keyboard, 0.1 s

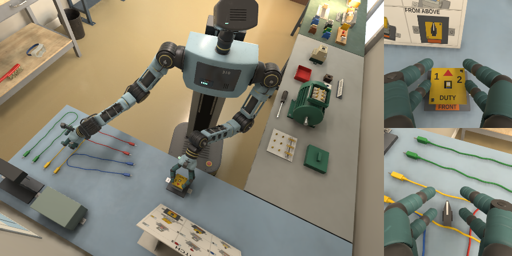R -521 1052 541, -71 71 4, 6 0 100, 34, tips 19 -25 131, 19 25 131, -19 25 131, -19 -25 131. L 44 1025 334, -34 66 -67, -90 -2 43, 41, tips 19 28 131, 19 -29 131, -19 -33 132, -19 33 132. Base. Camera 1119, 9 85 52, 99 -10 0

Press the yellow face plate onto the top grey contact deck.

L> f1 ring 0 -1 0
